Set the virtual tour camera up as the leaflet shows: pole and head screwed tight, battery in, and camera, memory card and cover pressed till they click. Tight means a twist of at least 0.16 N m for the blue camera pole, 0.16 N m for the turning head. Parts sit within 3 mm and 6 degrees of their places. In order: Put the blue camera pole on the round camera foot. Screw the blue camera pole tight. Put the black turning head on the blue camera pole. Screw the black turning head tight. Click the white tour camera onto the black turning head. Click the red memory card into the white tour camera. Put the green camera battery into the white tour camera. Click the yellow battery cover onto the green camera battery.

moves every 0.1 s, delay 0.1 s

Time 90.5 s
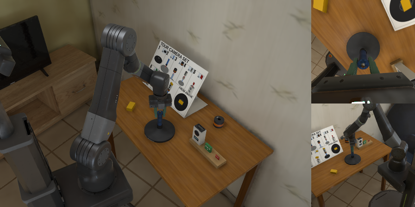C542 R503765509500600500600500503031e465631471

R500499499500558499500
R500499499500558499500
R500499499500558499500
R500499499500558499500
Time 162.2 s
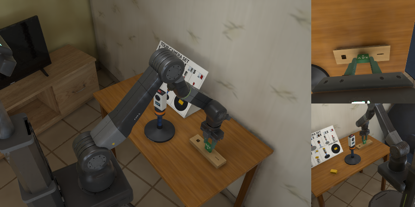C542 R564777473500600500558500419039e507649457

R492445504500497500500
R486443508499497500500
R480445512499498500500
R475448515500497500500
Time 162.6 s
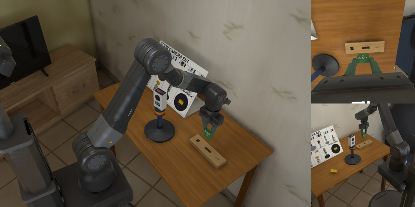C542 R560754475500600500561500421039e495636453

R471450517
R467453520500497501500
R465456522500497501500
R463459523500497500500
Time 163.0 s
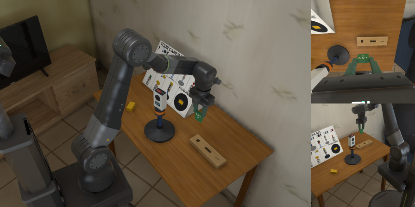C542 R547732484500600500565500424039e479625448

R461461524500497500500
R459463525500497501500
R459465526501497501500
R457468526501497500500
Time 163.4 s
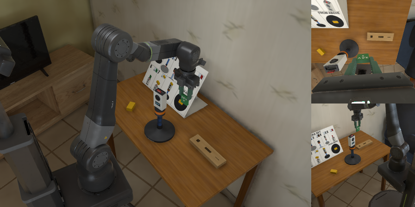C542 R529715494500600500568500427039e464619445

R455471527500497500500
R455478528500498501500
R459486526500498501500
R472498518
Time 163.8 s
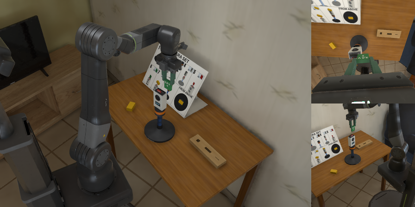C542 R510704506500600500571499429039e452615441

R485509509501499501500
R494510503
R498505500
hold
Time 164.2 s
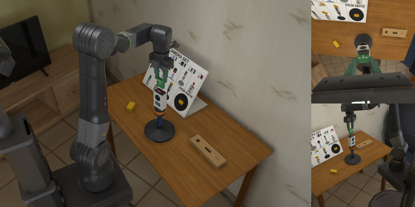C542 R504707510500600500572500430039e450615442

hold
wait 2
R500507500
R500514500
R500512499
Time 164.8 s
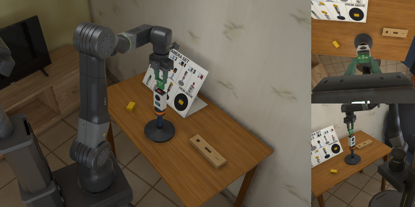C542 R504709510500600500572500430039e450615443

R500507498
R500504499
R500504499
hold
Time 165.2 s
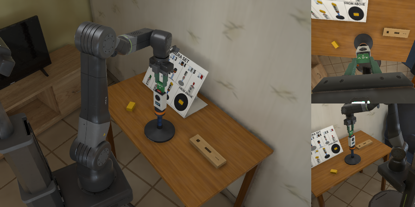C542 R504713510500600500572500430039e451616444

hold
hold
R500506499
R500513499
R499516499
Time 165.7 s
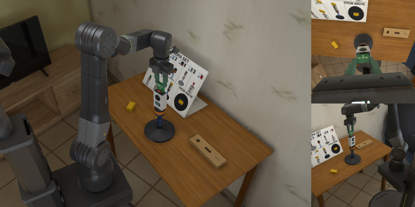C542 R504714510500600500572500430039e452616445

R499515499
R500511499
R500508499
R500504499
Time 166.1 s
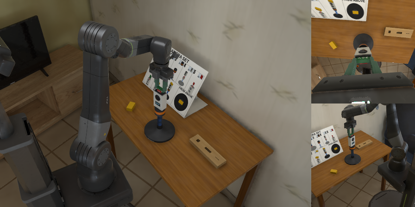C542 R504721510500600500572500430039e453617447

R499502499
hold
hold
R500500499500500500512
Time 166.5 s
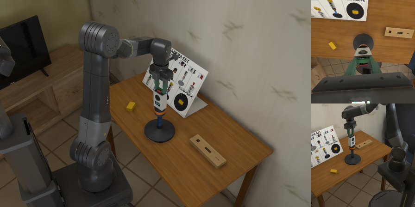C542 R504722510500600500572500430039e453617448

hold
hold
hold
hold
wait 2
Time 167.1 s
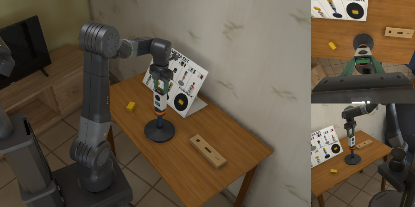C542 R504722510500600500572500430051e453617448

hold
R500488500
R500478504
R499482516
R498494530
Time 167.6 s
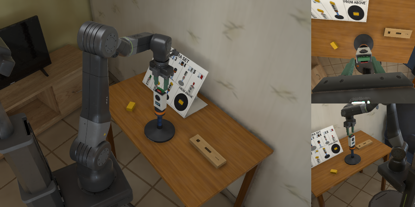C542 R504717512500600500572500430051e452617447

R495508542
R490518549
R483525548
R477529543500501500507
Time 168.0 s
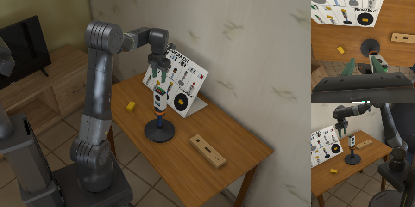C542 R501721531500600500572500430051e455622459

R472533537500508500500
R469536532501516500516
R466538526501523500500
R464540521501527500510
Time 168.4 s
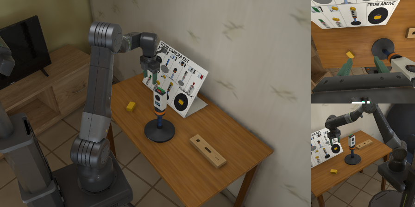C542 R488737548500600499559499419067e453630475

R464542516501529500500
R464543511501529500507
R465545507501528500500
R468547505501528500500
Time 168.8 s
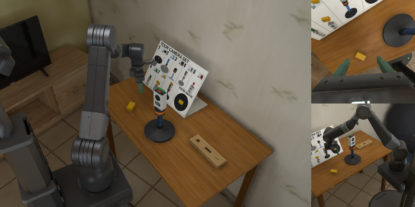C542 R472756554500600499519499402084e447638486

R473550502501528500500
R478550500500527500500
R486543499500522500500
R494534498501515500500
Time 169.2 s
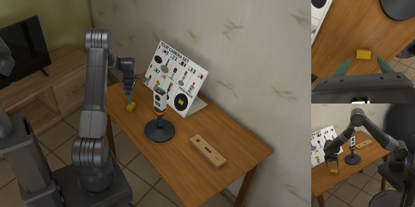C542 R461778555500600499478499402084e442648497

R499519498501507500500
R500506499
hold
hold
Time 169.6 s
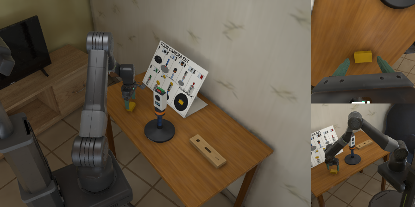C542 R461785555500600500469500405084e441653501

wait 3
R501499498
hold
R500499499
hold
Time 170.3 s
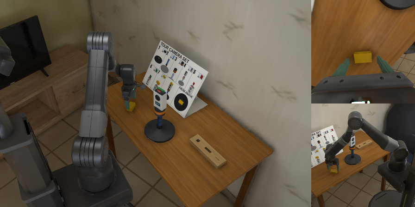C542 R461785555500600500469500405084e441653501

R499500499500501500500
R500509499
R500517499500501501486
R500517500
R500511500
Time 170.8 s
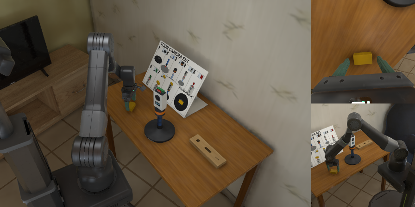C542 R461789555500600500468499405084e442656503

R500505499
hold
hold
R500499499501500500460
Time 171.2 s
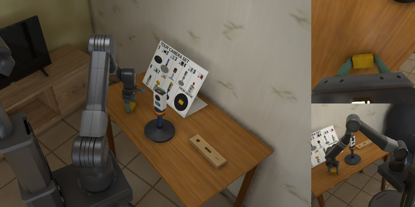C542 R461793555499600500468499405070e442658505

R500499499501500500460
R500499499500500499490
R499499499500500499490
R499499499500500500490
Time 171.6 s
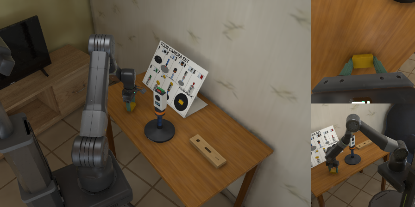C542 R461793555500600500468500405057e442658505

hold
hold
hold
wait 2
R500484499500497500500
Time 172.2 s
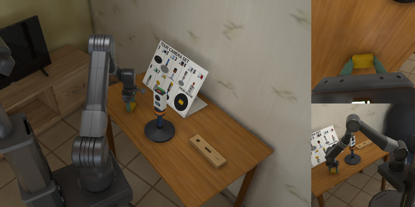C542 R461792555500600500468500405057e442658505

R501466499500494500500
R502451496500489500500
R503443494500485500500
R506440492500483500500
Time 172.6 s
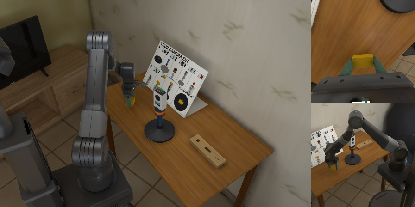C542 R461780555500600500477500403057e442650498

R509441490499483500500
R512442487499483500500
R515443483500483500500
R518446479500483500500
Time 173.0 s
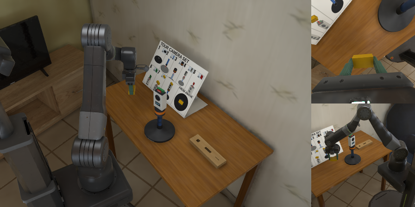C542 R465754551500600500503500400057e443635483

R521448476500483500500
R524451473499483500500
R527455470499483500500
R529459467500483500500
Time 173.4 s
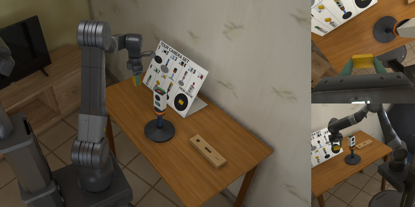C542 R474731541500600500529500404057e445624467

R532463464500483499500
R535469461499483499500
R537476459499483500500
R537486459500484500500
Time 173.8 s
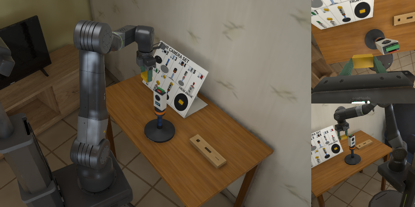C542 R488715526500600500553500415057e448618451

R534495462500485499500
R523507474499489499500
R511515487499494500500
R504512495
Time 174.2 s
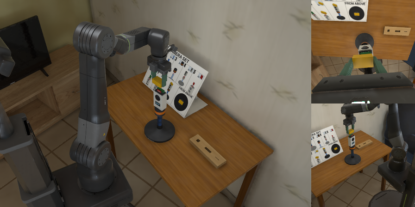C542 R502712511500600500570501429057e450616444

R501505498
R500501499
hold
hold
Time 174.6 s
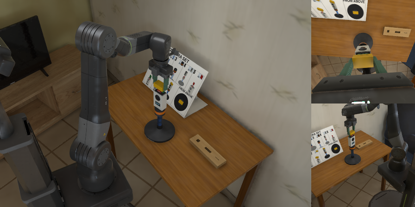C542 R503716509500600500572500430057e451616445

hold
hold
hold
R499500499
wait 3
R501504499499499503500
R502508499498498506500
R503509500498499507500
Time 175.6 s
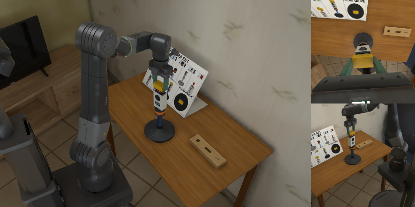C542 R503716509498600499572501431057e452616446

R501508499498500507500
R500506499
R499504499
R497501498500500500500
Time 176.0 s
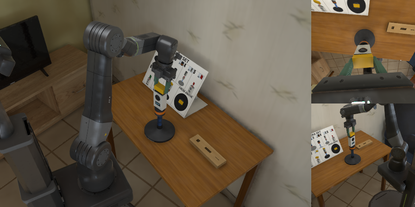C542 R504720510489599496572505431057e456619450

R495500498
R496500499501500498500
R497501499502500495500
R498502499502500494500
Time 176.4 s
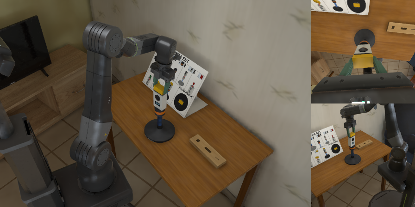C542 R503721509490599497572505431057e455618449

R498502499502499494500
R499502499502499496500
R500502499501500498500
R500501499500500499500
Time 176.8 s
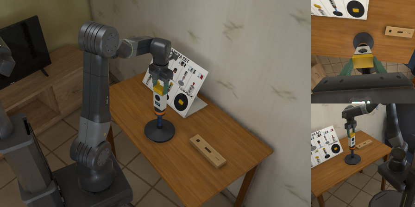C542 R503721509499600500573501431057e453617447

hold
hold
R500503499
R500506499
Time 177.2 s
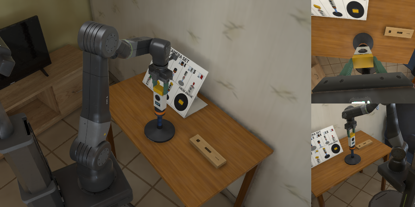C542 R503722509500600500573500431057e453617447

R500508499
R500510499
hold
hold
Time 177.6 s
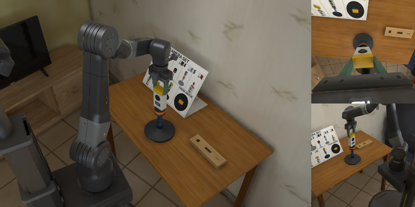C542 R503722509500600500573500431057e453617448

R499506499
R499502499
R500500499
R500498499
R500497499
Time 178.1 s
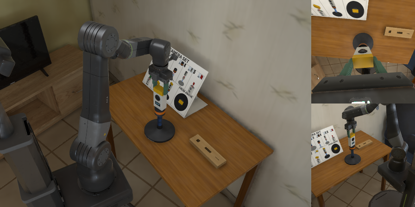C542 R503722509500600500573500431057e453617447

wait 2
R499498499500500500512
R499499499
R499500499
R500498499
R500489499
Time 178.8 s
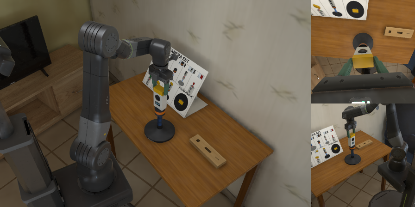C542 R503722509500600500573500431069e453617447

R499479498501500500519
R497470496
R494464492500500500522
R489465484
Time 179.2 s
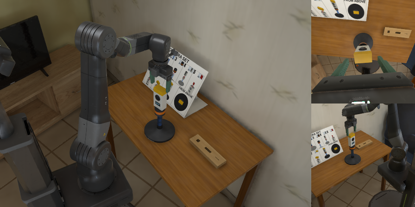C542 R503714509500600500573500431088e451616443

R484469477
R482476474
R483483476
R487490482
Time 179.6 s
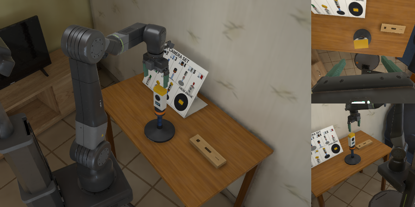C542 R497701500500600500573500431110e444612430

R492495489
R497498495
hold
hold
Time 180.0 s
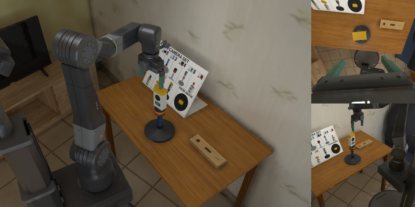C542 R493698495500600500573500431110e440611424

hold
hold
hold
hold
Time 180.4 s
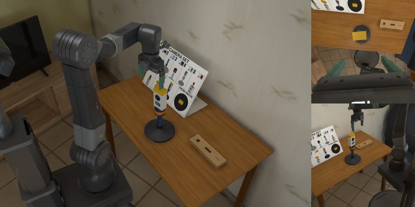C542 R493698495500600500573500431110e440611424

hold
hold
hold
hold
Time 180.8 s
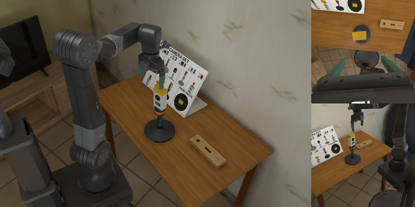C542 R493698495500600500573500431110e440611424

done
